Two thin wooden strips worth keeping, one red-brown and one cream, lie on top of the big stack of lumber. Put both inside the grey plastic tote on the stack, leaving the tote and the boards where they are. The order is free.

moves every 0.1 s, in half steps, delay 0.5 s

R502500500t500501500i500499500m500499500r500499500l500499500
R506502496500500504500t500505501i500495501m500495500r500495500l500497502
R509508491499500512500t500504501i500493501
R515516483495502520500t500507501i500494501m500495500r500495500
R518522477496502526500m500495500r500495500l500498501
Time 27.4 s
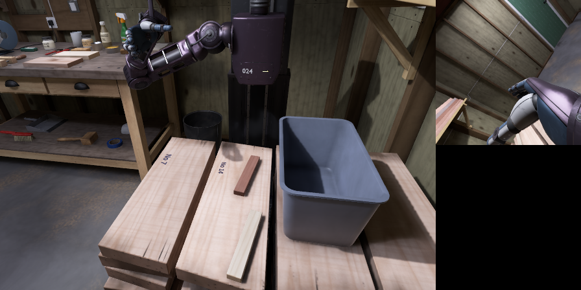C532 R461523408562498421423520439081t513490603i518589604m503590605r489590602l476588586e423570491

R522526472494502533500t500508501i500497500m500498500l500496502
R524530470495500536500t500521501i500490501m500495500
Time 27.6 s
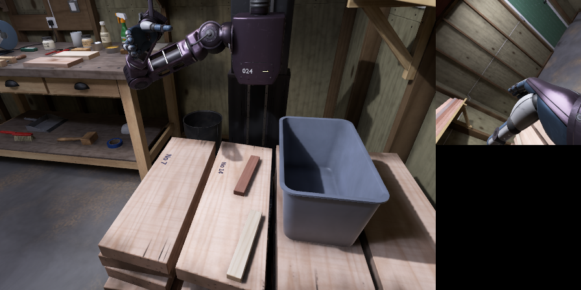C532 R461524408562498421423520439081t513490603i518588605m503589605r489589602l476587586e423570491

R528532468495498540500t500508501i500496501m500498500
R528534466495498540500t500495499i500502500m500499500
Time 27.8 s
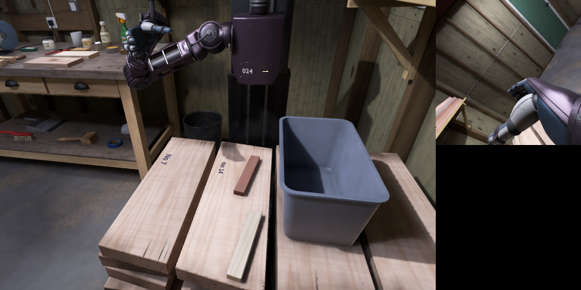C532 R462525407561500421422516439078t513494604i518583605m503585605r490585602l476585587e423570491

R526532466495498540500
R526534468495496538500i500504499
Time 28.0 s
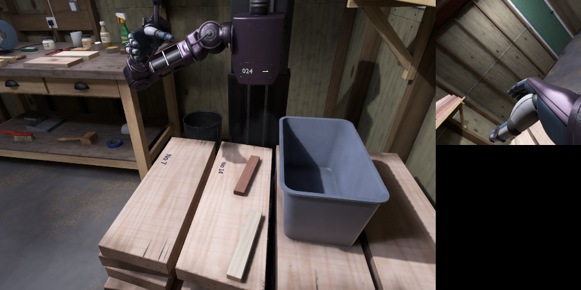C532 R463527404561505421420507440072t513498605i518581606m503582605r490582602l476584588e423571490

R526532468495496538500
R526534466495494540500
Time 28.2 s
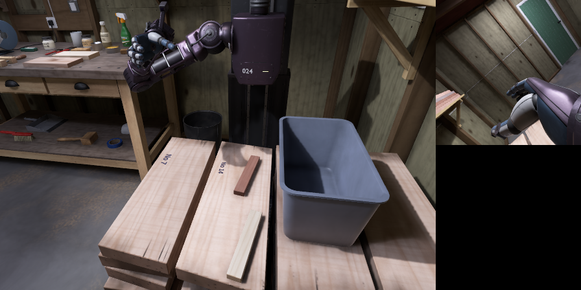C532 R466531401560511421420495440058t513508606i518576606m503581605r490581602l476582589e424572488

R526532466495494540500
R526534468497492540500
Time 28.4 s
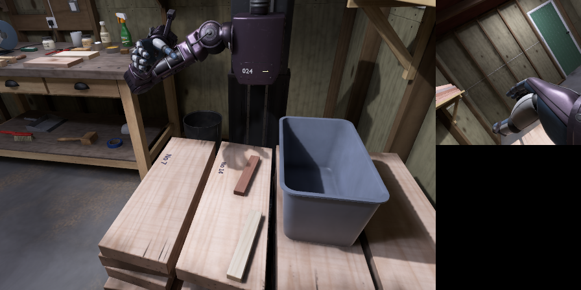C532 R468534398558518421423483439062t513504605i518578606m503580605r490581602l476581589e425573486

R526532468497492538500e503496484
R526532468497490538500
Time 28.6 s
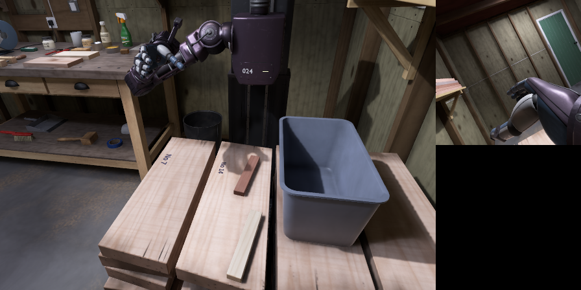C532 R471538395556525421427471439069t513499605i518580606m503581605r490581602l476581589e426574484

R526532468497490538500
R526532468499488538500
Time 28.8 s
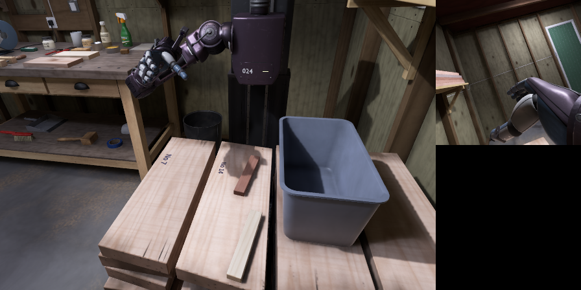C532 R473542391554531422433460438070t512498604i518580606m503581605r490581602l476581589e427576482

R526532466499488538500
R526532466499486538500
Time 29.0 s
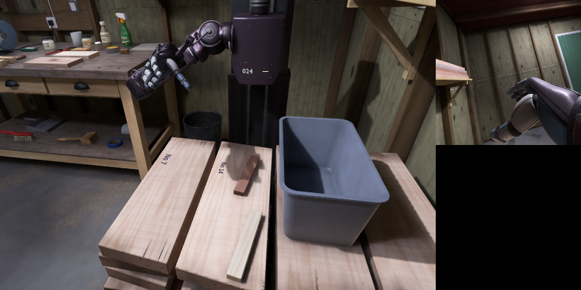C532 R475545388551538423441450437070t512498604i518581606m503581605r490581602l476581589e428576480

R528534466501486538500
R526532468501486536500
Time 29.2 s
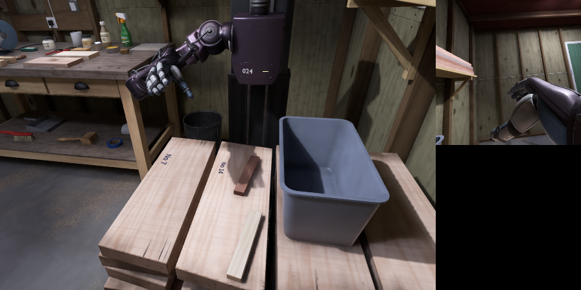C532 R478549385548543424450442436070t512498604i518581606m503581605r490581602l476581589e428576478

R526532468501484536500
R526532468501482536500
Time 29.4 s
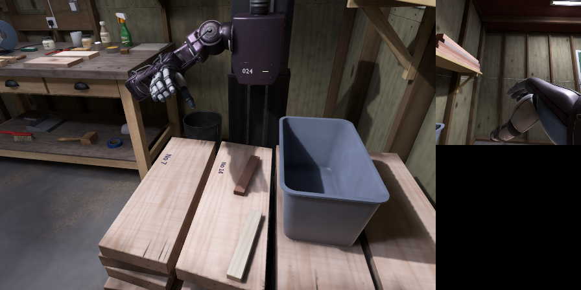C532 R480552381545549426461436434070t512498604i518581606m503581605r490581602l476581589e429576476

R526532468503482536500
R526532468503482536500
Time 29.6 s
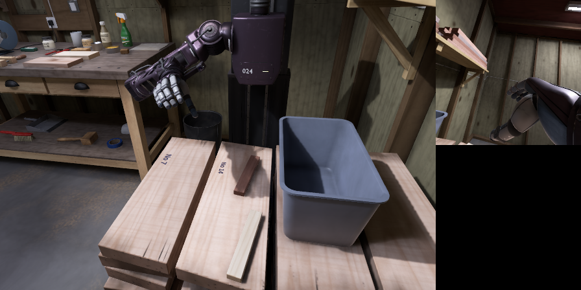C532 R482556378542555427473431433070t512498604i518581606m503581605r490581602l476581589e429575473

R526532468503482536500
R528532468505480536500
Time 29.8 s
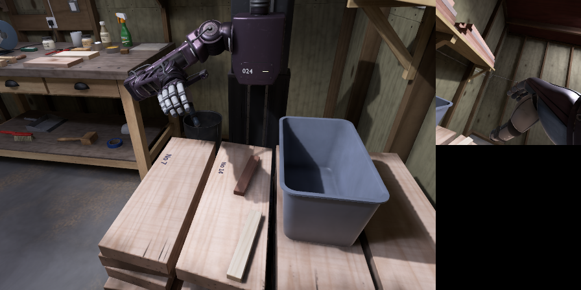C532 R485560374538560430486429431070t512498604i518581606m503581605r490581602l476581589e430573470

R528532468505480536500
R526532466505480534500
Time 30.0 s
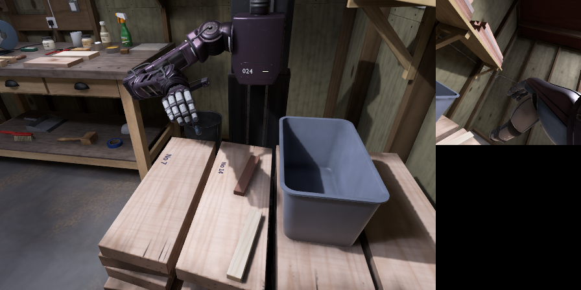C532 R487563371535565432499428431070t512498604i518581606m503581605r490581602l476581589e430571467

R528534468507478534500
R528532468507478534500e519436452
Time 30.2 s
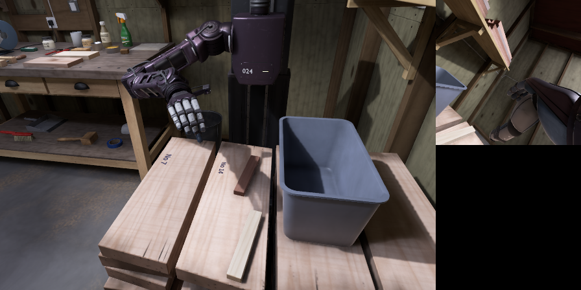C532 R489567368530569435513429431070t512498604i518581606m503581605r490581602l476581589e431568464

R528532468509478533500e525434452
R526532468508478531500e534430447
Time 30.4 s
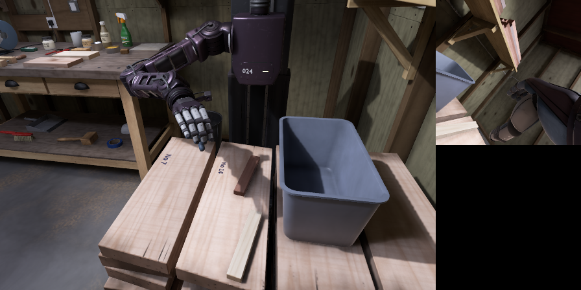C532 R492570364526574438526433431070t512498604i518581606m503581605r490581602l476581589e432565460

R528532468510476531500
R528532468510474531500
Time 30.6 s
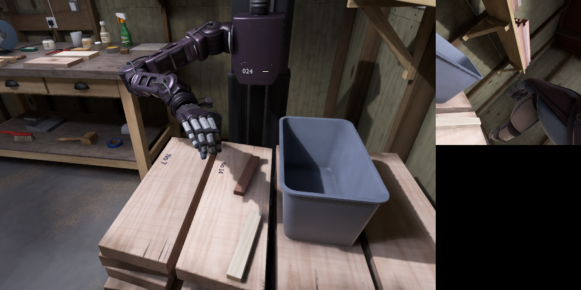C532 R494574361521578441539438432070t512498604i518581606m503581605r490581602l476581589e433561456

R524532466510476531500
R522532466508478531500
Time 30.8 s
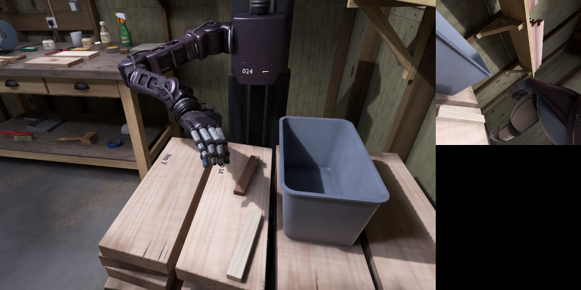C532 R496578358516581444551445434070t512498604i518581606m503581605r490581602l476581589e435555451

R526534468512476531500
R526534470514474529500
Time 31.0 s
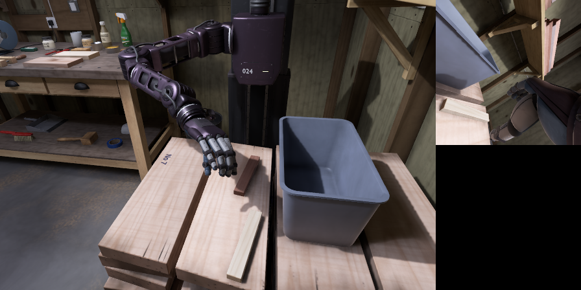C532 R499581354512585448562453437070t512498604i518581606m503581605r490581602l476581589e438549446

R526532470512474527500
R526530472512476523500
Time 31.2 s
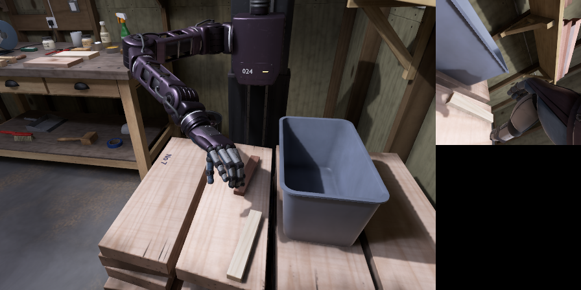C532 R501585351507587452572462442070t513498604i518581606m503581605r490581602l476581589e444539440

R522526476510480521500
R517520483507486518500
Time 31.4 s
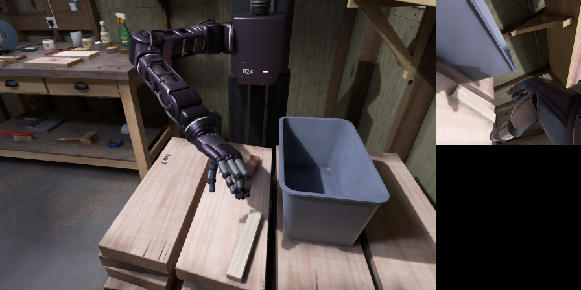C532 R503588347501589455580472447070t513498604i518581606m503581605r490581602l476581589e450537435

R509512489505492512500
R506504498502496504500
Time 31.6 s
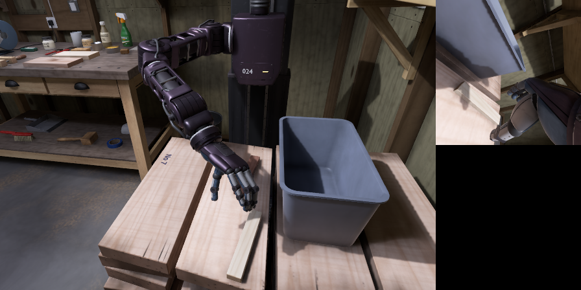C532 R505592344496591460587483453070t513498604i518581606m503581605r490581602l476581589e457542431

hold
hold
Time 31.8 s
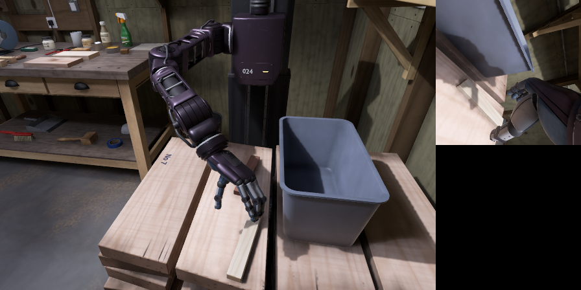C532 R508595341492593463591491460070t513498604i518581606m503581605r490581602l476581589e464545427

hold
hold
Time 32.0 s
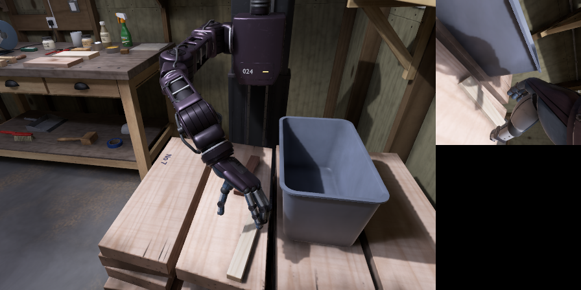C532 R509597340489593465593498464070t513498604i518581606m503581605r490581602l476581589e472547425

hold
R502496502
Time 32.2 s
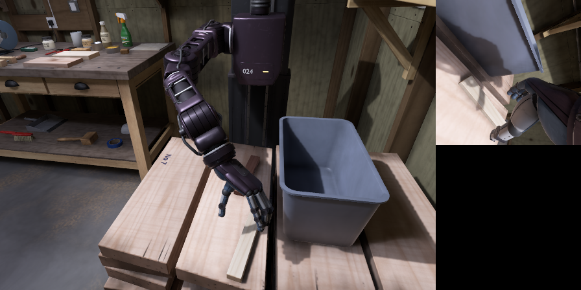C532 R509597340489593465594498465070t513498604i518581606m503581605r490581602l476581589e474547424

hold
hold
hold
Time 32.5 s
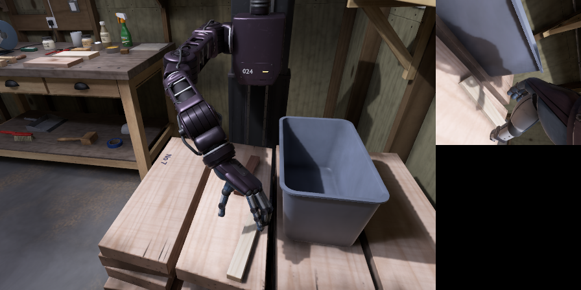C532 R509597339489593465594498465070t513498604i518581606m503581605r490581602l476581589e474547424

R513514511t500507500i500494500m500493500r500493500l501495502
R521530518t500505501i500498500m500499500r500494500l501496502
R526546524t501521500i500491501m500495500r500495500l500496502
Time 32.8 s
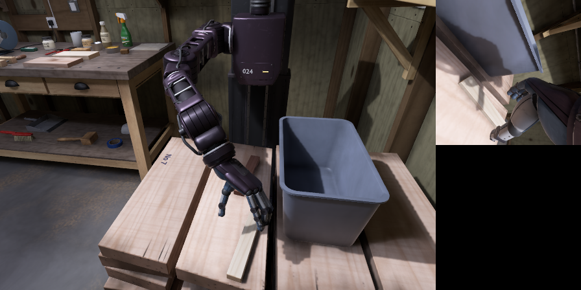C532 R509597339489593465594498465070t513498604i518581606m503581605r490581602l476581589e474547424

R526550522t500504500i500496500m500495500r500495500l500495501
R519548519m500495500r500495500l500495501
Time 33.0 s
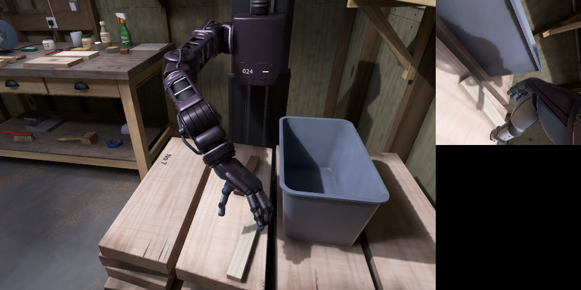C532 R509597340489593465594498465070t513498604i518581606m503581605r490581602l476581589e474547424

R513540511t499497499i500499499m500495500
R507530508i500497500
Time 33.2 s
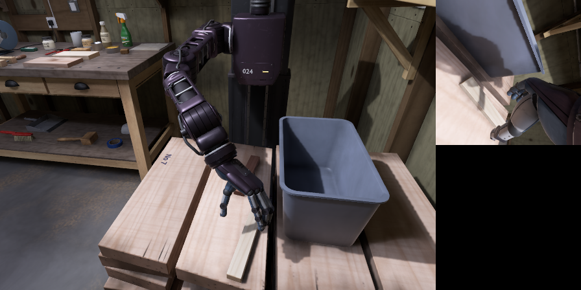C532 R510599341489593465594499465064t513501605i518578606m503578605r490578602l477579590e474548424

R504520504t501517498i500492500m500495500
Rt501500500i500498500m500499500
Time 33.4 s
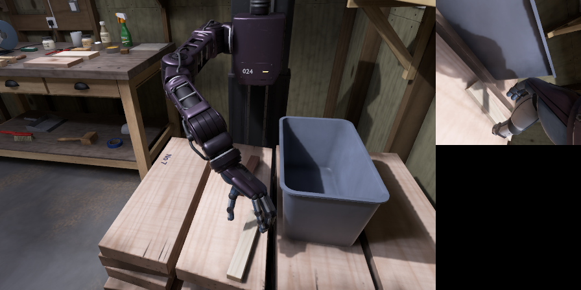C532 R513603343488593465594498465053t513510605i518575606m503577605r490575602l477576591e472549425

Rt500497500
R504498502m500501500
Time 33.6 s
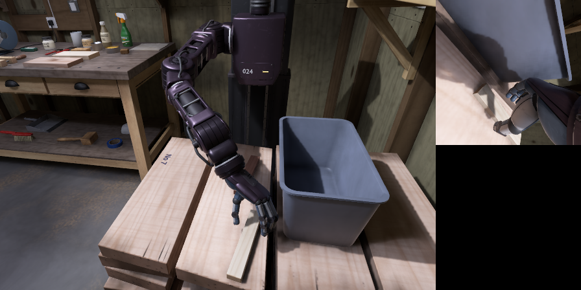C532 R514608344488593465594498465052t513508605i518573606m503573605r490571602l477573592e472552425

hold
Rt500499500
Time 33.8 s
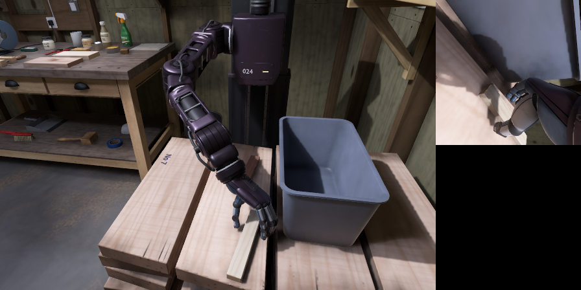C532 R515611345489593465594498465049t512509604i518571606m503571605r490570602l477572592e472554425

Rt500506500i500495500m500495500r500495500l500496500
Rt500506500
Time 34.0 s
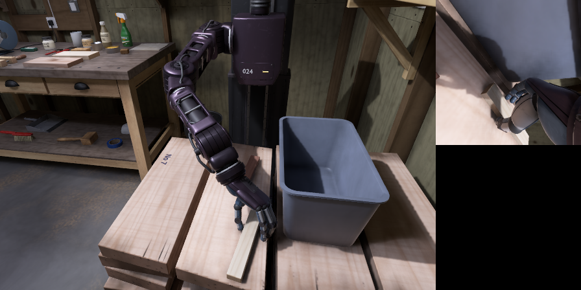C532 R515612345489593465594498465041t513515604i518568606m503569605r490570602l477572592e473555425

R502500502i500495500m500495500r500495500
Rt500504500i500495500m500495500r500495500l500497500
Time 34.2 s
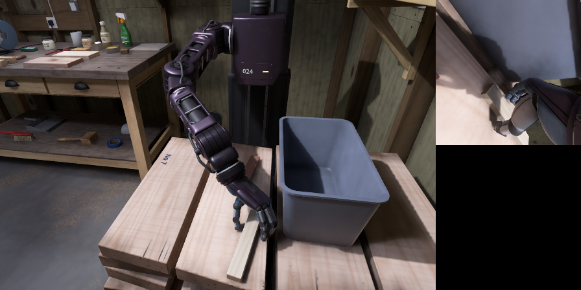C532 R515612345489593465594498465048t513510604i518570605m503570605r490570602l477572592e473555425

Rt500504500i500495500m500495500r500495500l500497500
Ri500495500m500495500r500495500l500497500
Rt500504500i500495500m500495500r500495500l500497500
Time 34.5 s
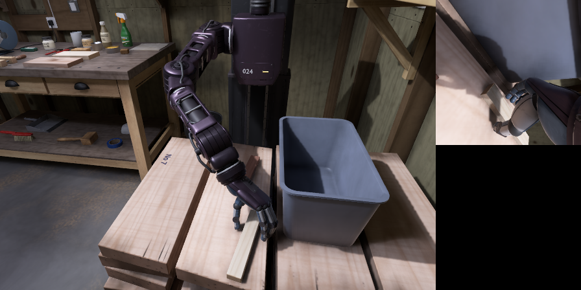C532 R515612345489593465594498465047t513510604i518569605m503569605r490570602l477571592e473555425

Rt500504500i500494500m500495500r500495500l500497500
Rt500504500i500494500m500495500r500495500l500497500
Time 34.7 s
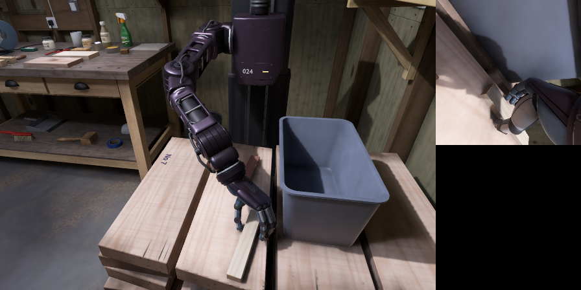C532 R515612345489593465594498465038t513514604i518565605m504565605r490566602l477568592e473555425

Rt500499500i500494500m500499500r500495500l500496500
Rt500504499i500496499m500498499r500494500l500492500
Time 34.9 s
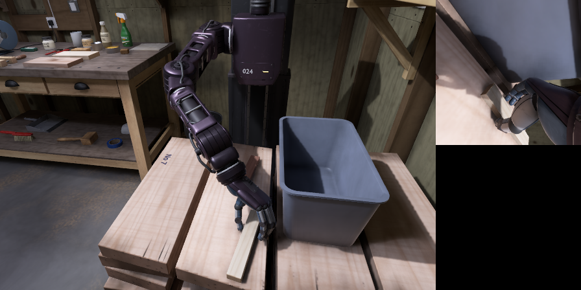C532 R515612345489593465594498465034t513516604i518562605m504562605r490563602l477566592e473555425

Rt501517496i500492497m500496498l500491500
Rt503528490i500487495m500493497
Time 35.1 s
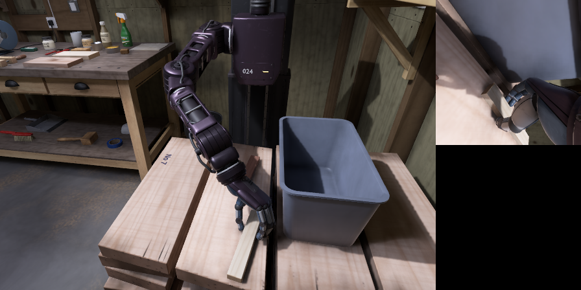C532 R515612345489593465594498465029t513518604i517560606m504559605r490560602l477565592e473555425

Rt503530489i500485495m500492497r500495498
Rt502526491i499486496l500498500
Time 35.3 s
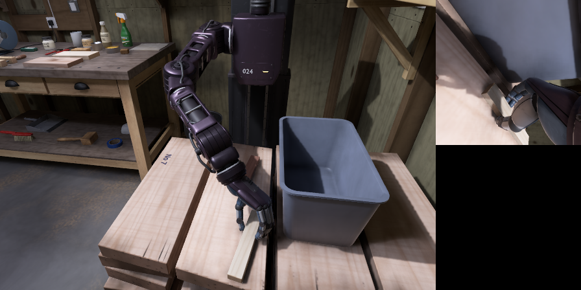C532 R515612345489593465594498465026t513519605i517558606m504557606r490557602l477563592e473555425

Rt501519494i499488497m500494498
hold
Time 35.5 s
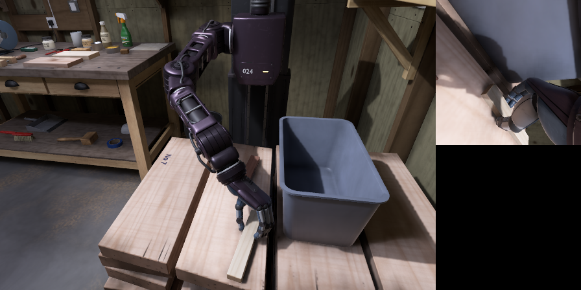C532 R515612345489593465594498465026t513518605i517556606m504557606r490554602l477560592e473555425

R502500500
Rr501496499
